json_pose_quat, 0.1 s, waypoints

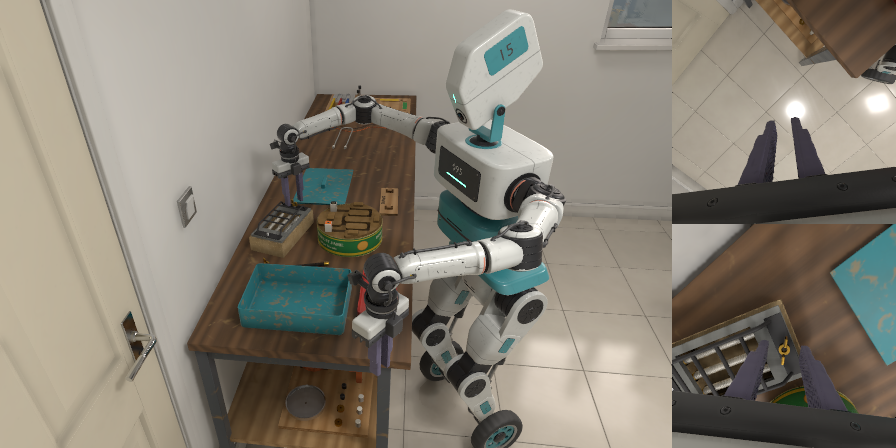R 511 -477 98, 0 0 -100, -97 -26 0, 43. L 586 400 159, 0 0 -100, -91 -41 0, 21. Base. Camera 930 1078 1025, -29 -79 -54, -93 37 -3
{"right": {"position": [0.511, -0.477, 0.098], "rotation": [0.001, 0.793, -0.610, 0.000], "gripper": 0.043}, "left": {"position": [0.586, 0.400, 0.159], "rotation": [0.000, -0.839, 0.544, -0.001], "gripper": 0.021}, "base": [0.000, 0.000, 0.000]}

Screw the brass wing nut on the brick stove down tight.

{"right": {"position": [0.512, -0.478, 0.098], "rotation": [-0.001, 0.795, -0.606, -0.001], "gripper": 0.047}, "left": {"position": [0.585, 0.400, 0.159], "rotation": [-0.001, -0.841, 0.541, -0.001]}}
